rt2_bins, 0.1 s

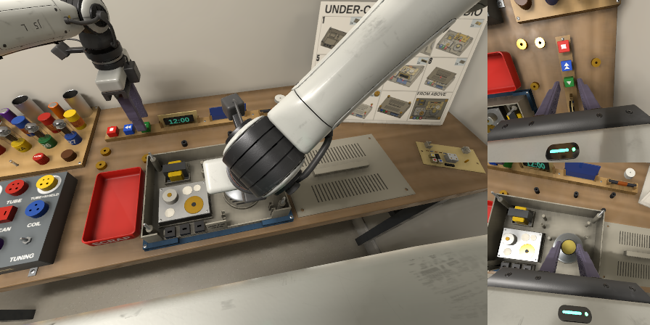R 370 -48 70, 44 1 -90, 3 -100 0, 39. L 618 195 51, 0 0 -100, 100 3 0, 44. Base. Head -10 55. Camera 141 -12 464, 56 -10 -82, -17 -99 0

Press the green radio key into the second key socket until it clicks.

0 128 128 126 128 128 128 255 128 128 128 128 128 128 166 128 128 128 128 128
